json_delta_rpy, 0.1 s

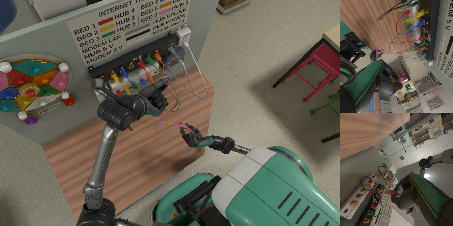R 420 -42 197, 91 17 39, -17 99 -3, 2, tips 15 36 124, 16 60 125, 7 45 63, -10 43 56, -22 41 51. L 499 41 526, 23 -97 -3, 0 -3 100, 2, tips 18 -34 125, 16 -56 125, 7 -45 62, -10 -43 56, -22 -42 51. Base. Camera 237 261 1099, 28 -29 -92, -55 -83 9

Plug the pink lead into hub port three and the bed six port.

{"right": {"position": {"x": 7.3, "y": -13.5, "z": 4.0}, "rotation": {"roll": 1.0, "pitch": -3.5, "yaw": -0.9}, "grip": 0.00}, "left": {"position": {"x": 5.7, "y": -4.2, "z": -4.3}, "rotation": {"roll": -0.1, "pitch": 0.2, "yaw": 1.4}, "grip": 0.00}}
